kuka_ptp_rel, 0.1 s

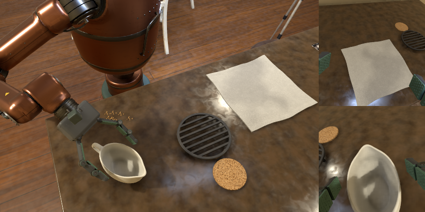R joints -49 41 57 128 -105 52 -5, 315 -590 83, 78 -17 -60, -21 -98 0, 118. L joints 91 67 -78 79 -36 55 -61, 677 90 292, 21 -78 -60, -98 -21 -6, 138. Torso joints 396. Camera 525 -819 679, -22 58 -78, 94 34 -1

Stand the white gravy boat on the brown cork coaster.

R: PTP_REL {A1 0.21, A2 -0.59, A3 -1.08, A4 -0.31, A5 -0.56, A6 -0.68, A7 -0.76}
R: GRIP(80.1)
